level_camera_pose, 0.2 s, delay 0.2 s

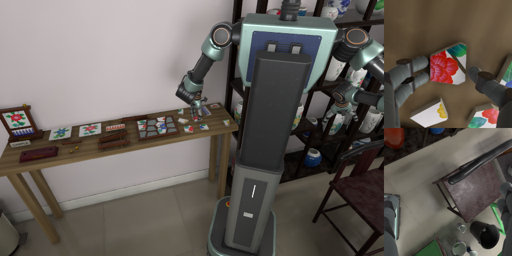R 781 738 1061, 38 87 30, 92 -34 -18, 126, tips 0 -75 146, 12 74 147, -12 74 147. L 27 924 1361, 0 100 0, 48 0 -88, 51, tips 0 35 145, 12 -33 147, -12 -33 147. Base. Camera 946, 0 60 80, 100 0 0
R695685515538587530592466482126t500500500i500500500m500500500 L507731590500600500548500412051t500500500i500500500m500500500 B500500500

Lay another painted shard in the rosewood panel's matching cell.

L507732590500600500548500412028t500486498i500512498m500512498
